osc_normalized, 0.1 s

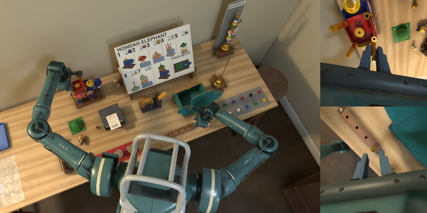R 434 -163 869, -1 26 -97, 100 0 -1, 24. L 478 525 992, 2 0 -100, -100 -6 -2, 12. Base. Camera -88 -14 2325, 37 4 -93, 15 -99 2

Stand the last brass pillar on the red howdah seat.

[-0.002, 0.018, -0.062, 0.000, 0.000, 0.014, 0.57, 0.002, -0.010, -0.039, 0.000, 0.000, 0.000, 0.88, 0.000, 0.000, 0.000]
